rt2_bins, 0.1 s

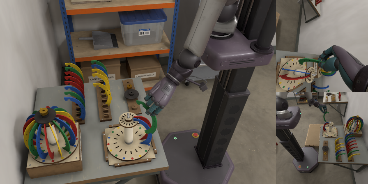R 406 271 283, 42 -23 -88, 57 82 6, 0, tips 15 41 124, 24 55 125, 6 55 125, -10 38 59, -21 40 55. Base. Camera 593 923 991, -15 -72 -67, -98 19 1

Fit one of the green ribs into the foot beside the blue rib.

0 131 124 108 129 129 121 254 128 128 128 128 128 128 128 128 128 128 128 128 128 128 128 128 128 128
